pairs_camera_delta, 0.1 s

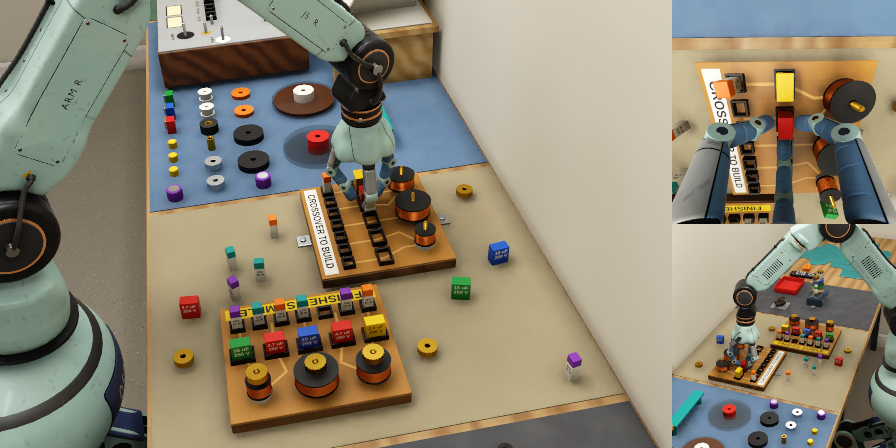R 46 -45 1267, 5 74 67, 94 19 -29, 26, tips 0 -22 147, 19 12 146, -17 10 146. Base. Camera 809, -5 -78 -63

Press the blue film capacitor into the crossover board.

position x=+0 y=-3 z=-2 grip=+2 thumb thumb_x=+0 thumb_y=-1 thumb_z=+0 index index_x=+0 index_y=-1 index_z=+0 middle middle_x=-1 middle_y=+1 middle_z=+0 | base forward=+0 left=+0 turn_left=+0.0
